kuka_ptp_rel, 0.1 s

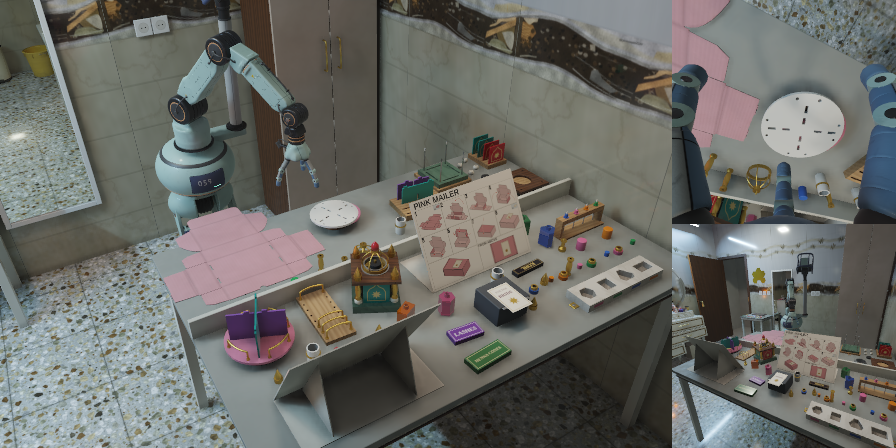R joints -27 33 94 -4 49 -53, 467 243 177, -1 -1 -100, 12 99 -1, 142, tips 0 -82 147, 71 41 147, -71 41 146. Torso joints 308. Base. Camera 2242 -555 1271, -73 39 -56, 49 87 -4

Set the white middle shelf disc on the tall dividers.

PTP_REL {A1 -0.34, A2 3.49, A3 -5.21, A4 0.31, A5 1.69, A6 -0.64}
